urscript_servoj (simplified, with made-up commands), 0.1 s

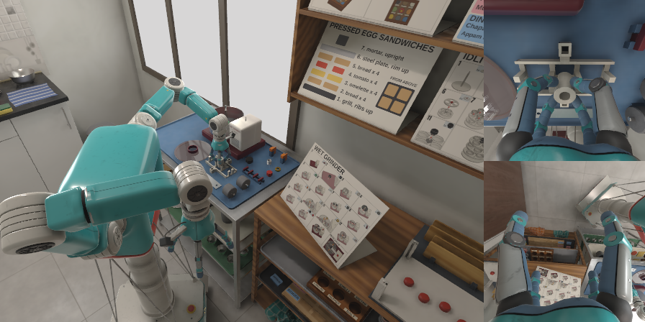R joints 9 147 9 107 -31 86 109, 315 -367 395, 0 0 -100, 0 100 0, 126, tips 0 -73 123, 72 0 123, 0 72 123, -72 0 123. L joints 52 90 -65 121 -94 72 38, 359 402 58, 0 -1 -100, 99 -12 0, 29, tips 0 21 124, 21 0 124, 0 -22 124, -23 0 124. Torso joints 419. Base. Camera 384 -833 1035, 5 78 -63, 100 -7 0
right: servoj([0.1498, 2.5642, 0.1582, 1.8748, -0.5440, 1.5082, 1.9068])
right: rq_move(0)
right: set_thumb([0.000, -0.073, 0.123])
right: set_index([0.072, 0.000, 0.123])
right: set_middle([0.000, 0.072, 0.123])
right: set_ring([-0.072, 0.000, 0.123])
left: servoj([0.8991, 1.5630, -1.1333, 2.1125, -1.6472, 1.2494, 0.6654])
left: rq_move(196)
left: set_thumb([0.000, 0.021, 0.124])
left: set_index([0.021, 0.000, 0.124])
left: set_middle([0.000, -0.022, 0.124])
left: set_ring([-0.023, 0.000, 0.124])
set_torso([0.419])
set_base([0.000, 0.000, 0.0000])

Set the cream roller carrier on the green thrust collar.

left: rq_move(231)
left: set_thumb([0.000, 0.007, 0.118])
left: set_index([0.004, 0.000, 0.115])
left: set_middle([0.000, -0.004, 0.115])
left: set_ring([-0.004, 0.000, 0.115])
set_base([0.000, 0.000, 0.0001])
